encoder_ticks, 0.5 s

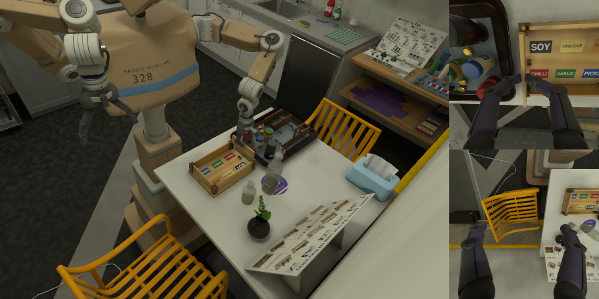R joints 157 29 -132 107 -73 52 65, 337 -279 1406, 0 0 -100, 0 100 0, 126, tips 0 -74 146, 0 74 147. L joints 93 29 -120 104 -65 -4 -104, 354 256 1060, -2 6 -100, 5 -100 -6, 0, tips 0 7 144, 0 -9 145. Torso joints 747. Base. Camera 971 -417 1947, -51 47 -72, 62 78 6
3832,2373,550,3268,1219,2639,2788,126,0,-74,146,0,74,147,3108,2378,684,3228,1306,2002,868,0,0,7,144,0,-9,145,747,0,0,2048

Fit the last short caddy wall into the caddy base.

3832,2373,550,3268,1219,2639,2788,126,0,-74,146,0,74,147,3093,2374,680,3216,1316,1992,861,0,0,-16,130,0,26,122,747,0,0,2048
